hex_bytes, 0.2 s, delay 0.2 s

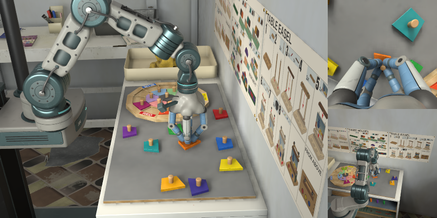R 55 618 1003, 1 100 0, 13 0 99, 11, tips 0 -13 158, 15 0 158, 0 17 158, -14 0 158. Base. Camera 655, -2 46 89, 100 3 0

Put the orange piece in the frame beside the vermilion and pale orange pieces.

801801788800800800FFF8008157FA7DF8007F48007EB7F58228007EC800800800
